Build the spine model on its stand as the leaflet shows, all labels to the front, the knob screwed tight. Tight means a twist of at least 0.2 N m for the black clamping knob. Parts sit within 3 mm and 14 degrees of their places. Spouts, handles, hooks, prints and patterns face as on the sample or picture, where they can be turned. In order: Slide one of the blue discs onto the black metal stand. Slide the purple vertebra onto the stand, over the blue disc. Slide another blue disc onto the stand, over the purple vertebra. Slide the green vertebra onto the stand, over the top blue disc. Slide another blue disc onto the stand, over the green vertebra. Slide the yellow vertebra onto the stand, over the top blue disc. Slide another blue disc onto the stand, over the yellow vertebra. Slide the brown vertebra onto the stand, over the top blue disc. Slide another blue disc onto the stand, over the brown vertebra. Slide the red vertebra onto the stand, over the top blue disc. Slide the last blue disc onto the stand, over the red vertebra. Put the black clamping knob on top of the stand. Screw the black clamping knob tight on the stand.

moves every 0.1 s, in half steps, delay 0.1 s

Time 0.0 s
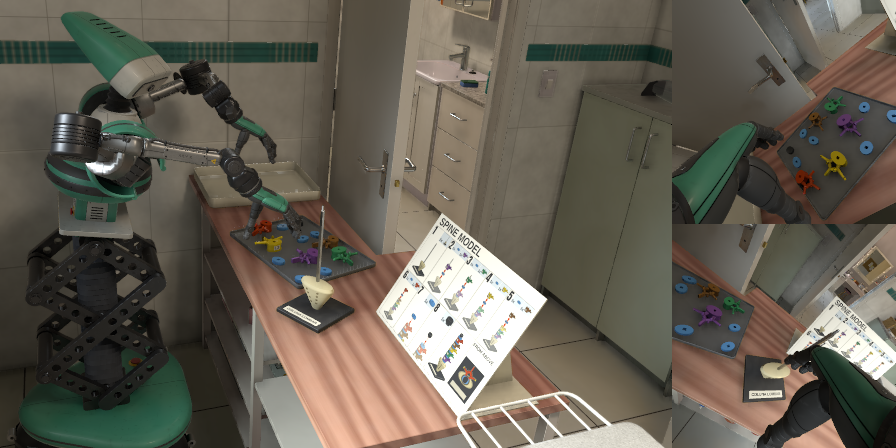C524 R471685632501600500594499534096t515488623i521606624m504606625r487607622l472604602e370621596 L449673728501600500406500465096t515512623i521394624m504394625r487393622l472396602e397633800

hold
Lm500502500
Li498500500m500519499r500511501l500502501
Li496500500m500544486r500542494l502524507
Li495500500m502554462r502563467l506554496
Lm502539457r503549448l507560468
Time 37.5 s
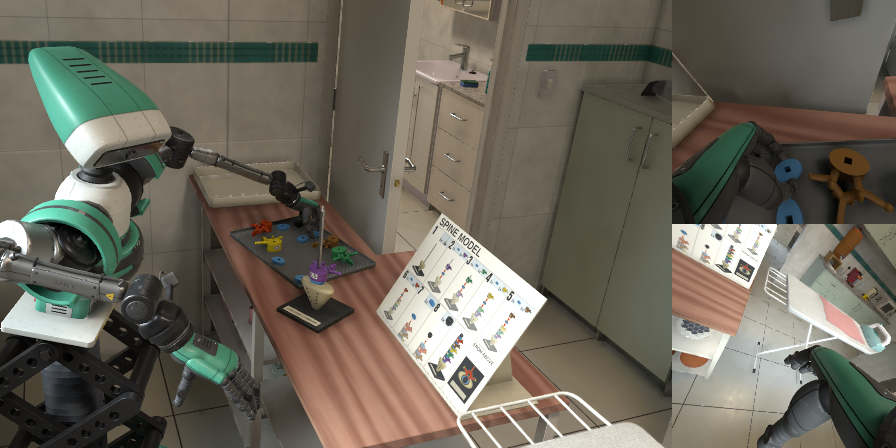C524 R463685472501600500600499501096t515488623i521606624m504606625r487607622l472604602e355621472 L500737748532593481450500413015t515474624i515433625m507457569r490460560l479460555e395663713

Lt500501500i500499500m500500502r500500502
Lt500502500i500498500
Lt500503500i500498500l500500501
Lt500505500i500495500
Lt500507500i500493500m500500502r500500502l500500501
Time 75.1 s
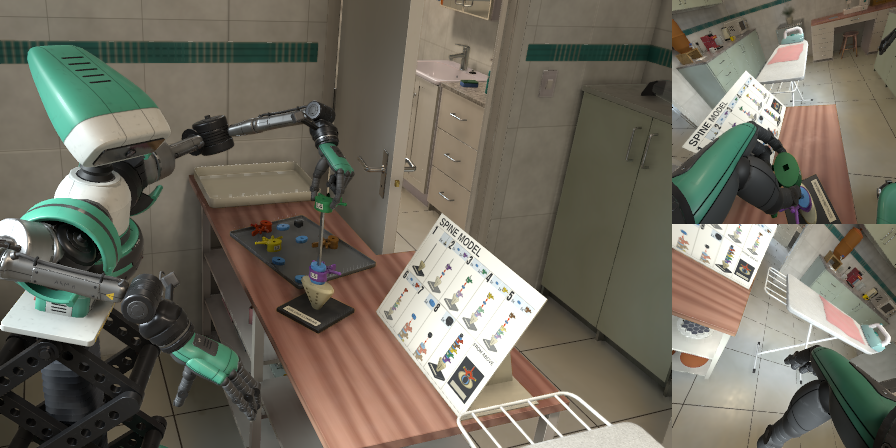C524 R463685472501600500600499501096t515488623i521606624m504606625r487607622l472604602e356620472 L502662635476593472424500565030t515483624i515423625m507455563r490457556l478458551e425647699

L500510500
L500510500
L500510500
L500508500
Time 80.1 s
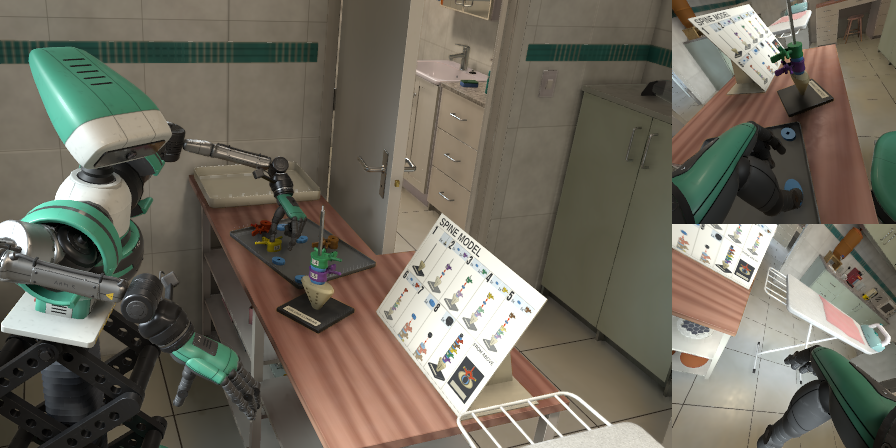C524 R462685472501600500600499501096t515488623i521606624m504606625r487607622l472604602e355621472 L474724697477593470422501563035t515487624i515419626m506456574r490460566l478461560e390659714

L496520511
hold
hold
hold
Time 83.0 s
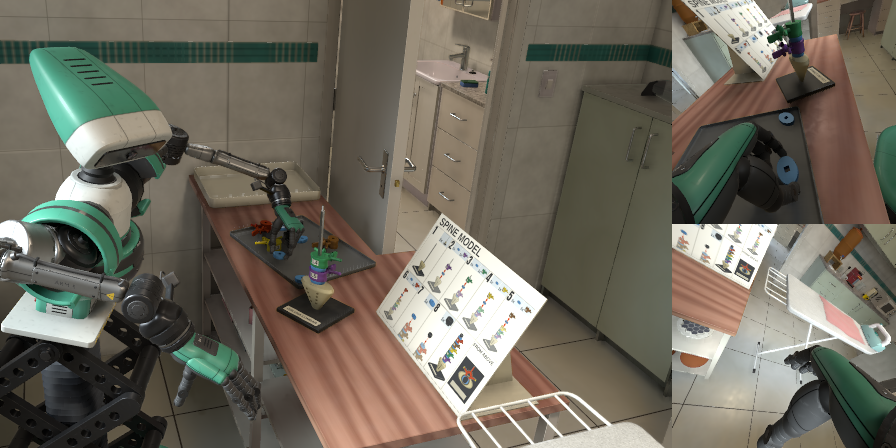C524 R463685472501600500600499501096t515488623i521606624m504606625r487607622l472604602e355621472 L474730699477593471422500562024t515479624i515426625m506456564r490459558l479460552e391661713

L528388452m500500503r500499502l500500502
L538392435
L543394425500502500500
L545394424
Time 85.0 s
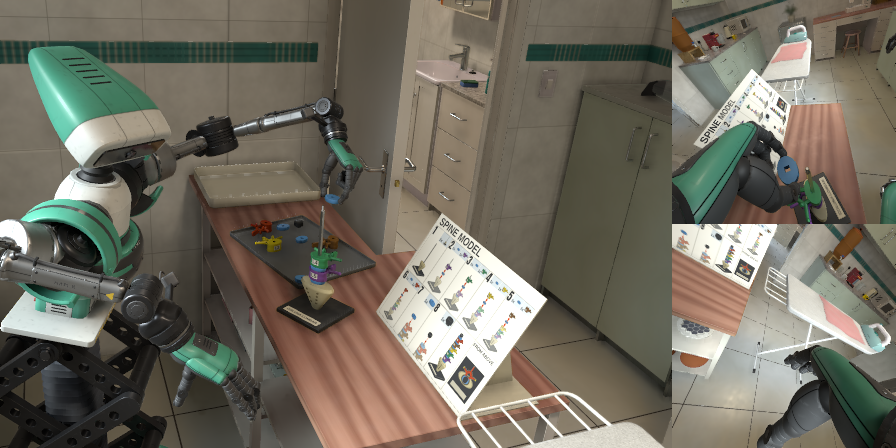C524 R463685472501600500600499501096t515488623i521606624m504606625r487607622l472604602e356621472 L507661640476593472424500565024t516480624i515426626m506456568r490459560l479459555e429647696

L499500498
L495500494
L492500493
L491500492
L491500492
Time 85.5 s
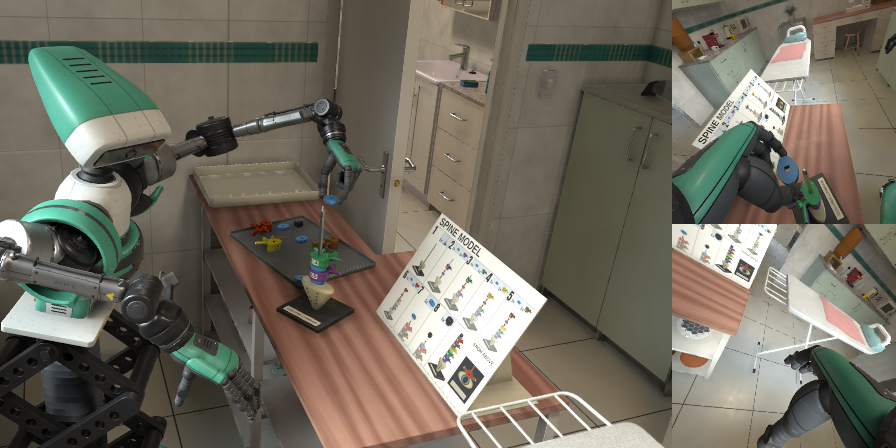C524 R463685472501600500600499501096t515488623i521606624m504606625r487607622l472604602e356621472 L506661639476593472424500565024t516480624i515426626m506456568r490459560l479459555e428647697

L491498492
L491498495
L491500495
L491500492
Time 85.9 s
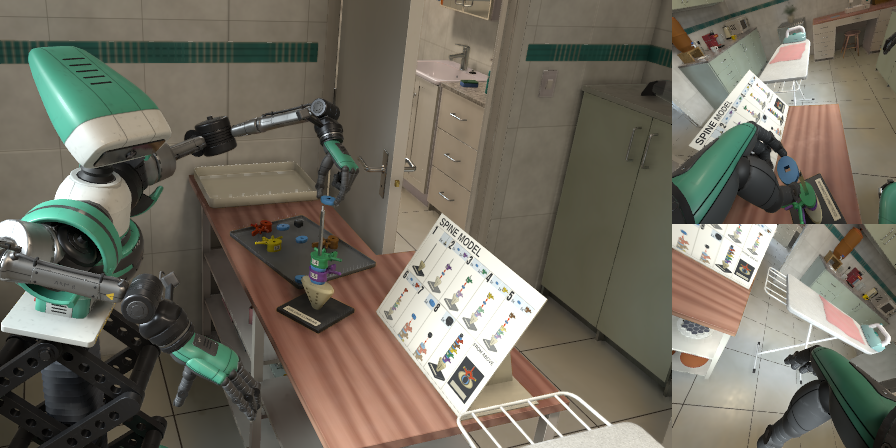C524 R463685472501600500600499501096t515488623i521606624m504606625r487607622l472604602e356621472 L505661638476593472424500565024t516480624i515426626m506456568r490459560l479459555e427647698

L491500492
L492500493500498500500
L492502493
L492504493
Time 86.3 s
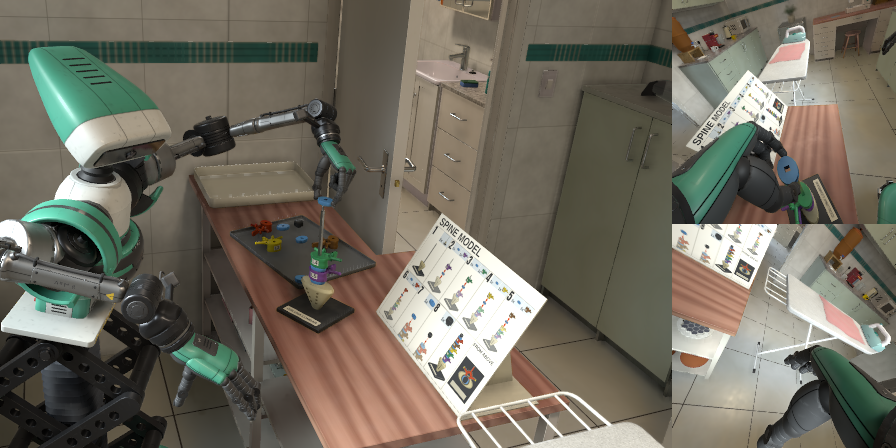C524 R463685472501600500600499501096t515488623i521606624m504606625r487607622l472604602e356621472 L503661636476593472423500564024t516480624i515426626m506456568r490459560l479459555e426648698

L495506497
L497508500
L500510500
L500512500
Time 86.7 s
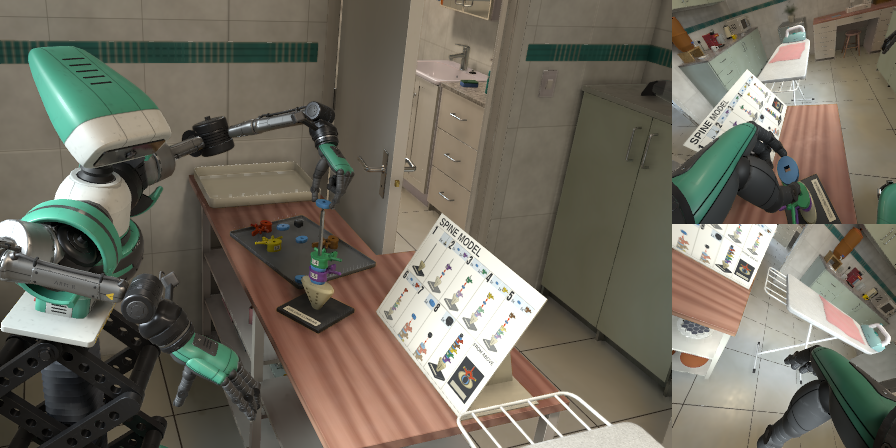C524 R463685472501600500600499501096t515488623i521606624m504606625r487607622l472604602e356621472 L502663635476593472423500564024t516480624i515426626m506456568r490459560l479459555e425648699

L500512500
L500510500
L500510500
L499510498
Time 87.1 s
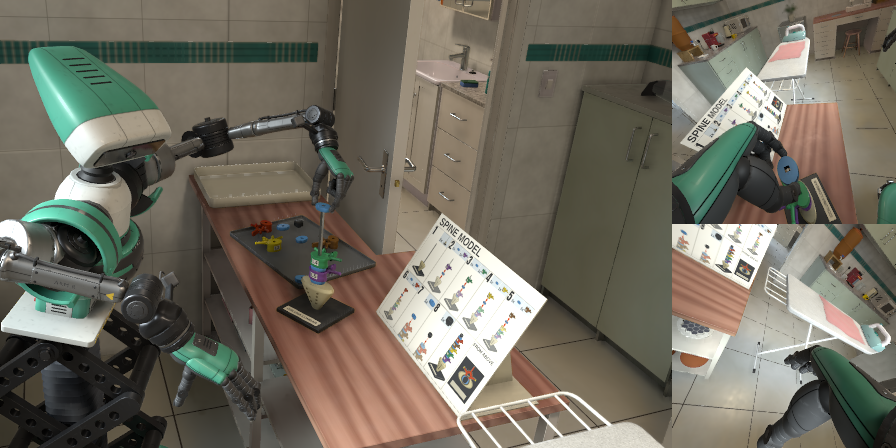C524 R463685472501600500600499501096t515488623i521606624m504606625r487607622l472604602e356621472 L502665635476593472423500564024t516480624i515426626m506456568r490459560l479459555e425649699

L499512498
L500510500
L500510500
L500508500
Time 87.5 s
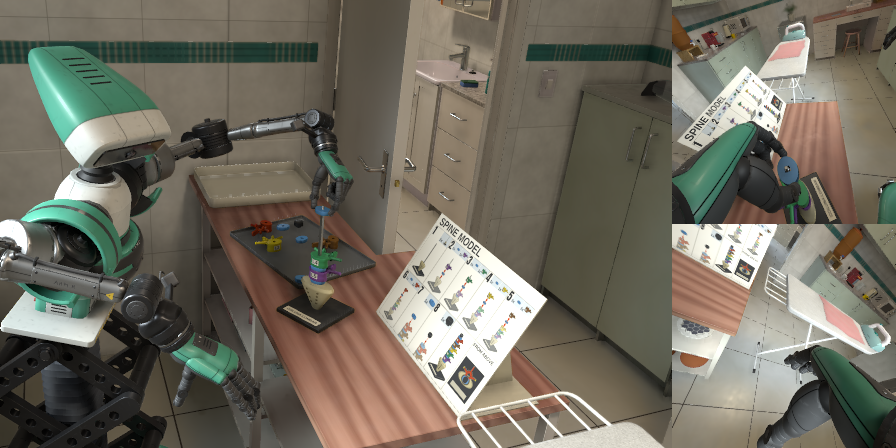C524 R462685472501600500600499501096t515488623i521606624m504606625r487607622l472604602e356621472 L502667635476593472423500564025t516480624i515426626m506456568r490459560l479459555e425650700

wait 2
L500500500
hold
L500506500
L500520500
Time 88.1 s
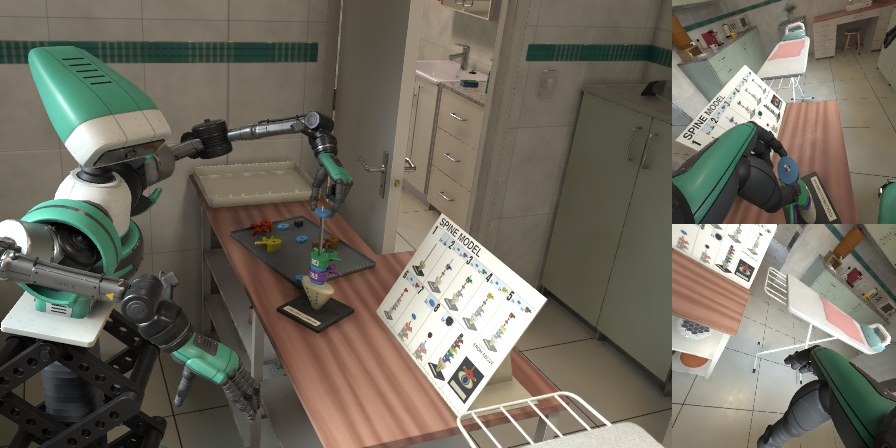C524 R463685472501600500600499501096t515488623i521606624m504606625r487607622l472604602e356621472 L502668635476593472423500564025t516480624i515426626m506456568r490459560l479459555e424651700

L500540500
L500562500e489514509
L500578500
L498584501
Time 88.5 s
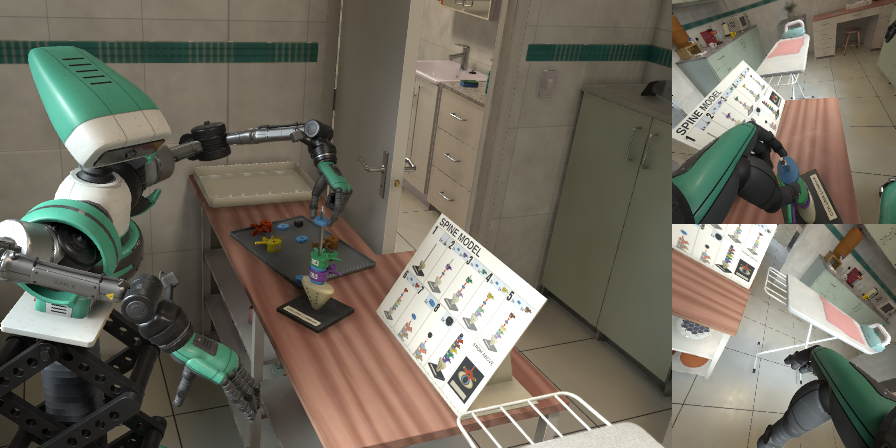C524 R463685472501600500600499501096t515488623i521606624m504606625r487607622l472604602e356621472 L502678635476593472423500564025t516480624i515426626m506456568r490459560l479459555e423654702

L497580500
L500570500
L500554500
L498536501
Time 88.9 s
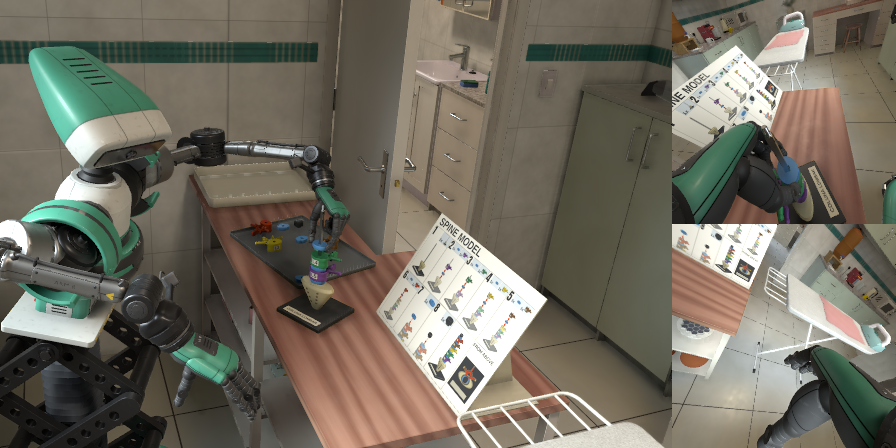C524 R463685472501600500600499501096t515488623i521606624m504606625r487607622l472604602e355621472 L502692635476593472423500564025t516480624i515426626m506456568r490459560l479459555e421658702

L498518501t501498500i500502500
L500508500t499500500i499500500
Lt500501500i500499500
Lt499502500i500498500
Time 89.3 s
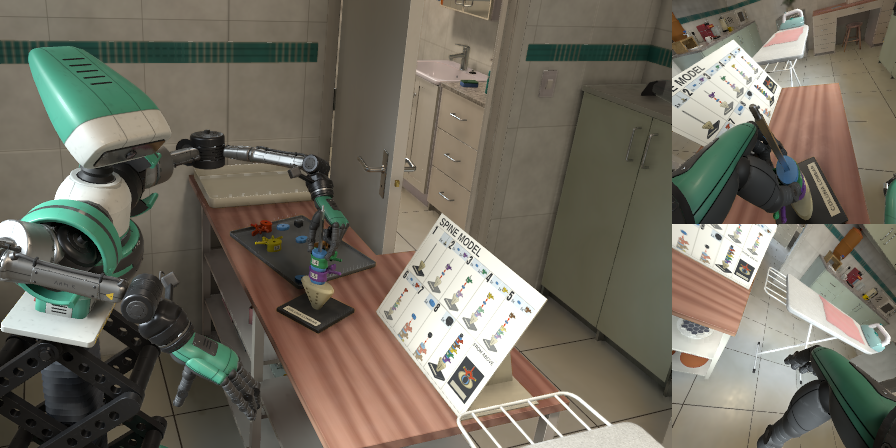C524 R462685472501600500600499501096t515488623i521606624m504606625r487607622l472604602e355621472 L502697635476593471423500564025t516480624i515426626m506456568r490459560l479459555e421659703

Lt500503500i501497500
Lt500503500i500496500
Lt500507500i500493500m500500503r500500502l500500502
Lt499507500m500501504r500501503
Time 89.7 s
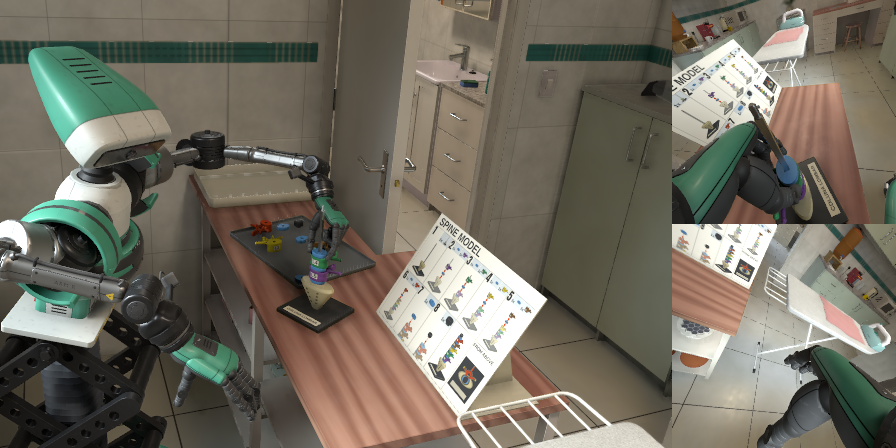C524 R463685472501600500600499501096t515488623i521606624m504606625r487607622l472604602e355621472 L502697635476593471423500564029t516483624i516423626m506456568r490459560l479459555e421660703

Lt499505500i500497500m500501505r500501504
Lt499501500i499500500r500500502l500500502
Lm500500502r500500502
Lt500499500
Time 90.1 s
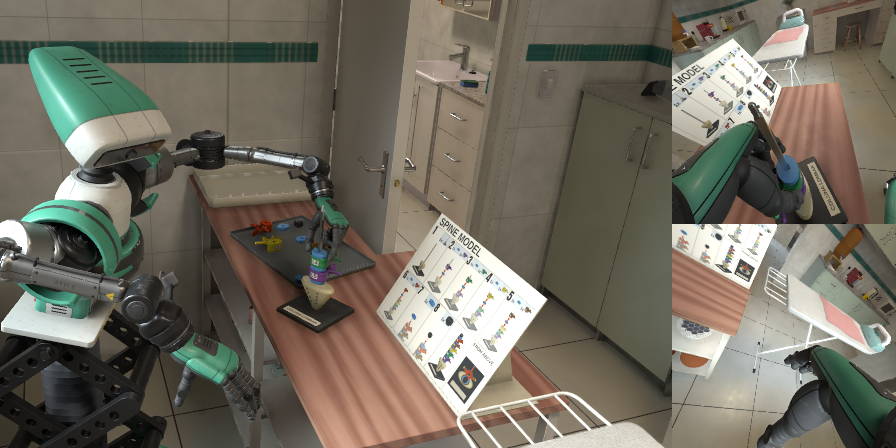C524 R463685472501600500600499501096t515488623i521606624m504606625r487607622l472604602e355621472 L502697635476593472423500564037t515489624i515418626m506457573r491460564l479460557e421660703

Lt500499500l500501501
Lm500500501r500500501
hold
L501490502l500501501
L506472508
L521458530e511482494
L538454561
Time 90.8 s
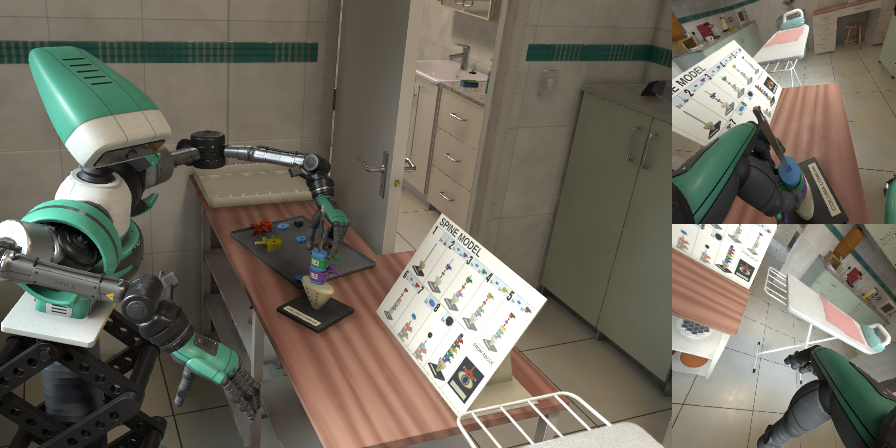C524 R463685472501600500600499501096t515488623i521606624m504606625r487607622l472604602e355621472 L502695636476593471423500564036t515488624i515418626m506457574r491460566l478461559e421659702

L529458592500490500500
L491468614500472500500
L452478627500456500500t500502500i500498500
L428486625500446500500
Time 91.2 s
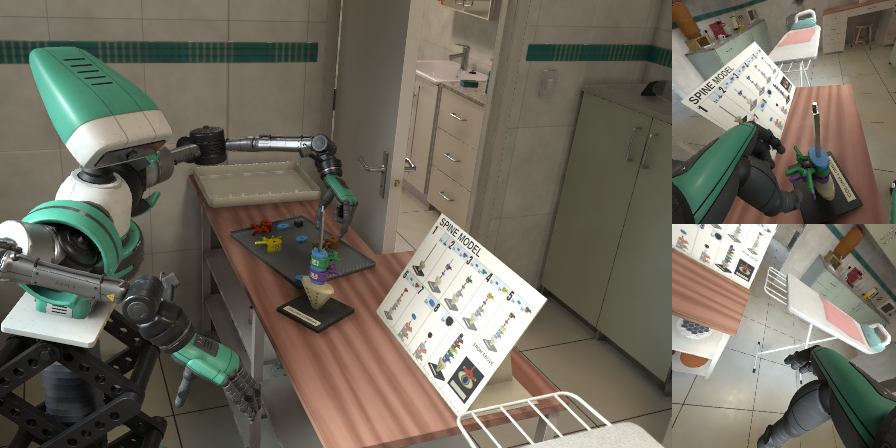C524 R463685472500600500600500501096t515488623i521606624m504606625r487607622l472604602e355621472 L507687653478593469418500558036t515488624i515418626m506457574r491460566l478461560e419656704

L422500620500444500500
L421518616500442500500
L425542612501442502500
L429560607501442502500
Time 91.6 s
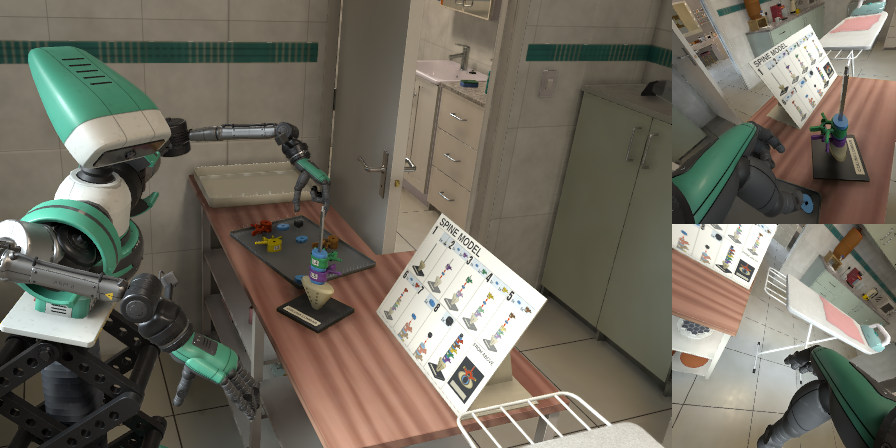C524 R462685472501600500600499501096t515488623i521606624m504606625r487607622l472604602e355621472 L492687678492593463402501522039t515490624i515416626m506457574r491460566l478461560e391656714

L431574600501444502500e390498493
L435582595500444500500
L440590588500444500500
L440596585501442502500
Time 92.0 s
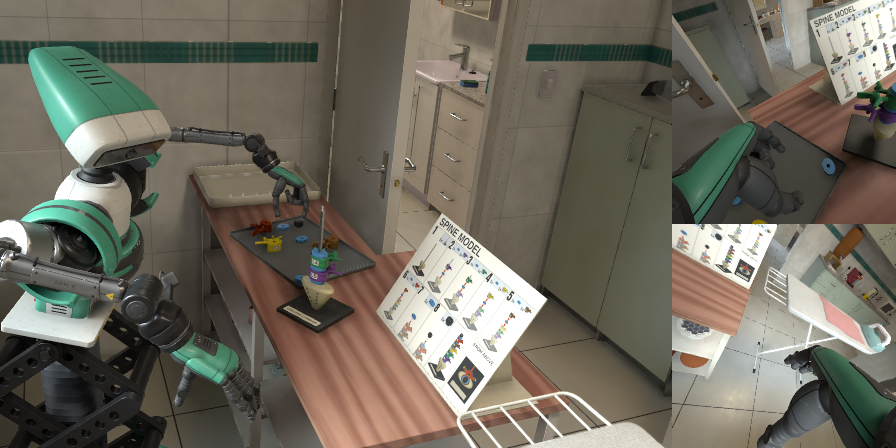C524 R462685472501600500600499501096t515488623i521606624m504606625r487607622l472604602e355621472 L479701699508593463402500481039t515490624i515416626m506457574r491460566l478461560e367655713

L447590578501448502500
L456584567500456500500
L470570549500468500500e489500496
L482550532
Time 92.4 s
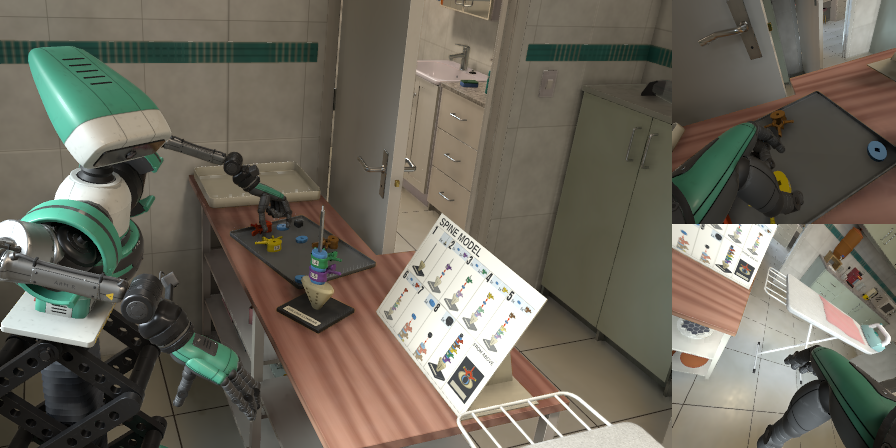C524 R462685472501600500600499501096t515488623i521606624m504606625r487607622l472604602e356621472 L469720715520593468415500447039t515490624i515416626m506457574r491460566l478461560e358651710

L492528519
L499512508
hold
hold
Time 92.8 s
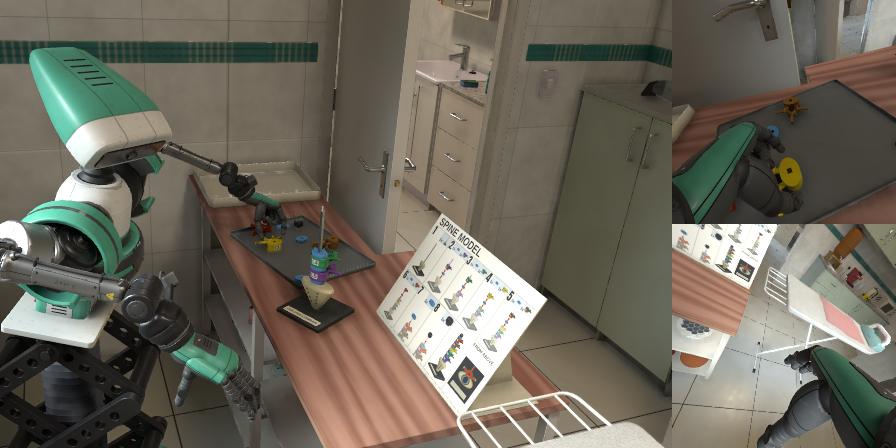C524 R463685472501600500600499501096t515488623i521606624m504606625r487607622l472604602e355621473 L467727720522593469419500441039t515490624i515416626m506457574r491460566l478461560e358652710

hold
L501508502
L505520503
L505528503
L504530502500498500500t500497500i500502500
